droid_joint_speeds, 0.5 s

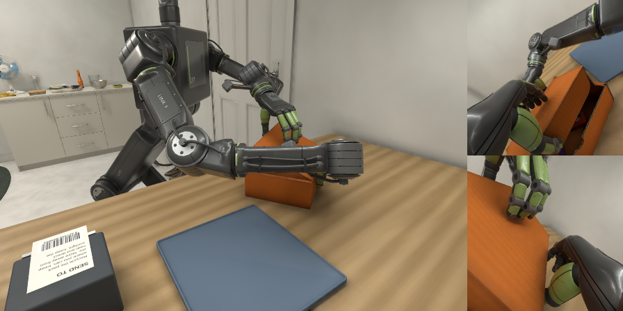R joints 41 35 -25 62 106 -88 -74, 510 -213 45, -9 48 -87, 18 87 46, 34, tips 14 13 125, 15 81 125, 6 43 74, -10 41 66, -22 39 60. L joints 64 3 -79 108 28 -76 53, 392 -182 119, 15 -15 -98, -69 69 -22, 70, tips 17 -3 124, 21 -88 125, 4 -88 125, -12 -88 121, -27 -88 109. Torso joints 372. Base. Camera 431 -854 349, -22 90 -38, 97 23 -3

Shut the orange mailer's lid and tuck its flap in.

[0.00, 0.00, 0.00, 0.00, 0.00, 0.00, 0.00, 0.68, 0.000, 0.000, 0.000, 0.002, -0.002, 0.000, 0.000, 0.000, 0.000, 0.000, 0.000, 0.000, 0.000, 0.000, 0.000, 0.00, 0.00, 0.00, 0.00, 0.00, 0.00, 0.00, 0.46, -0.003, -0.007, 0.002, 0.000, 0.000, 0.000, 0.000, 0.000, 0.000, 0.000, 0.000, 0.000, 0.000, 0.000, 0.000, 0.000, 0.000, 0.000, 0.000]
